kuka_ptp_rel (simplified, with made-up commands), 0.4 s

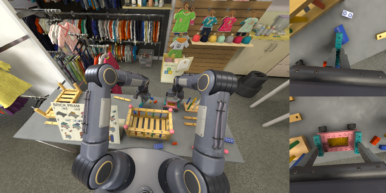R joints -13 53 -16 79 -10 50 16, 564 -176 97, 0 0 -100, 12 99 0, 103. L joints -14 56 1 82 -27 51 -3, 536 68 97, 0 0 -100, 59 81 0, 9. Torso joints 542. Base. Camera 50 7 769, 62 6 -78, 10 -100 0

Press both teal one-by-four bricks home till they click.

R: PTP_REL {A1 -0.37, A2 0.47, A3 -0.32, A4 -0.03, A5 -0.24, A6 -0.25, A7 0.47}
L: PTP_REL {A1 0.00, A2 -0.10, A3 -0.01, A4 0.15, A5 0.00, A6 -0.05, A7 0.01}
L: GRIP(0.0)
